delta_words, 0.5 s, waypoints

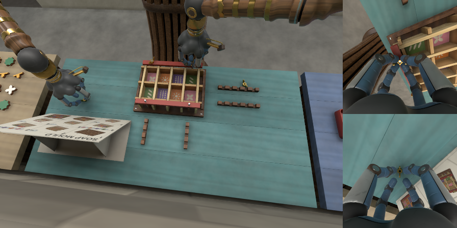R -491 736 361, 0 100 0, -28 0 -96, 32, tips 0 -26 179, 26 0 179, 0 26 179, -26 0 179. L 58 676 495, 0 100 -1, 30 -1 -95, 12, tips 0 16 179, 16 -1 178, 0 -16 178, -16 1 178. Base. Camera 1604, -6 94 33, 100 6 0

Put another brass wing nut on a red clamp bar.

R left 1 tipaway 0i500500501m500500500r500500500 L left 2 tipaway 1 cw 48 close 12t501491495i492501496m501512494r511499494 B500500500
